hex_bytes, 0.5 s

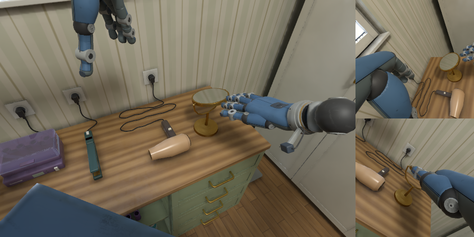R 266 556 481, -1 99 17, -44 -16 88, 43, tips 93 165 119, 46 223 162, 8 245 162, -30 231 155. L -172 220 476, 0 100 0, -33 0 -94, 154, tips 26 17 196, 37 -167 198, 7 -168 200, -22 -169 194. Camera 758, 0 70 72, 100 0 0

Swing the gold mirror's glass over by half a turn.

85F952AD179F807809B5F8008008007FA7ED81A8008008008008008008007EF806800800802000800800800800800800800800800800800800
